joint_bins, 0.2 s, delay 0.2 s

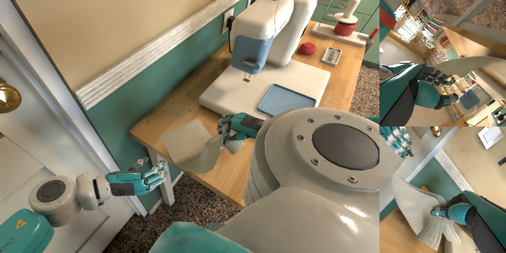R joints 87 145 -131 133 6 8 57, 152 -306 901, 38 10 -92, 93 -4 37, 4, tips 16 27 83, 11 35 83, 3 49 83, -8 57 80, -18 62 71. L joints 62 8 -92 77 -35 45 2, 240 -169 899, 14 -96 -26, 99 14 0, 30, tips 10 -11 82, 14 -51 83, 3 -51 83, -8 -51 80, -18 -53 72. Torso joints 370. Head -55 52. Camera 79 -64 1253, 35 -50 -79, -82 -57 0

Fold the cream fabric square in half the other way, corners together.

128 128 128 128 128 128 128 0 128 128 128 128 128 128 128 128 128 128 128 128 128 128 128 128 128 128 128 128 128 128 123 128 128 128 128 128 128 128 128 128 128 128 128 128 128 128 128 128 128
